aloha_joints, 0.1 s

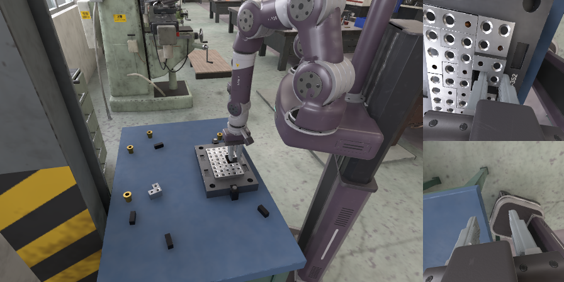R joints 30 21 70 74 -1 16 33, 341 -349 88, 0 0 -100, -88 -47 0, 48. L joints -36 23 71 85 14 1 -39, 271 33 58, 0 -1 -100, -88 -47 0, 21. Torso joints 828. Base. Camera 165 767 649, 22 -79 -58, -96 -28 2
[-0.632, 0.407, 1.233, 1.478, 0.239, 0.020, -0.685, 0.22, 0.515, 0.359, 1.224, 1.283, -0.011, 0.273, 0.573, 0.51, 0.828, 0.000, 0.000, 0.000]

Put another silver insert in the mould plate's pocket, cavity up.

[-0.634, 0.409, 1.264, 1.445, 0.245, 0.019, -0.688, 0.00, 0.515, 0.358, 1.224, 1.284, -0.011, 0.272, 0.573, 0.51, 0.828, 0.000, 0.000, 0.000]
